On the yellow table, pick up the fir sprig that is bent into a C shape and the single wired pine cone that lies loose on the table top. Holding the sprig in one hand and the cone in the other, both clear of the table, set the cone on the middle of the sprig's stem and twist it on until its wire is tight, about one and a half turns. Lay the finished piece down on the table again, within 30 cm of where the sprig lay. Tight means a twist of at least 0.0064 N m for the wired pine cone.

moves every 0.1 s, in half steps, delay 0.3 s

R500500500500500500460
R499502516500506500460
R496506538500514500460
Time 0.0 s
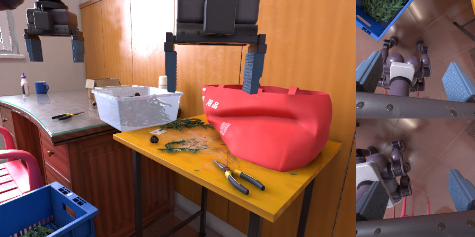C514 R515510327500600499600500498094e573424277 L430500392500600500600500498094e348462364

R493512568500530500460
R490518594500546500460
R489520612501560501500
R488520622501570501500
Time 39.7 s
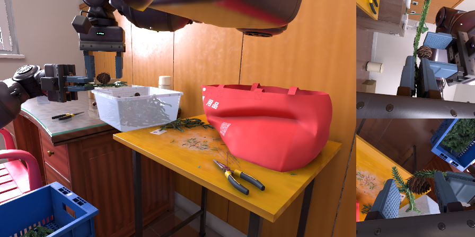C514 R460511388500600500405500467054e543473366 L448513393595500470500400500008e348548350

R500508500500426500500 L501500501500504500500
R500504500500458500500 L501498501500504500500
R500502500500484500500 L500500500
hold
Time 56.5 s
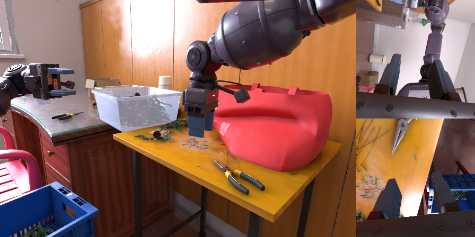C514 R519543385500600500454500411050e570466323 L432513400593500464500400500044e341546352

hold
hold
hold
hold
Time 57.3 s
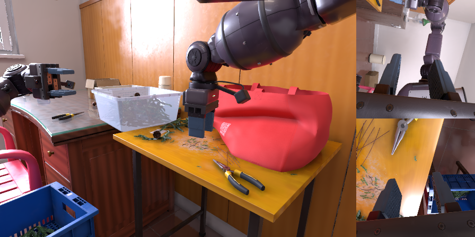C514 R519544385500600500454500411050e571466323 L432513400593500464500400500044e341546352

done
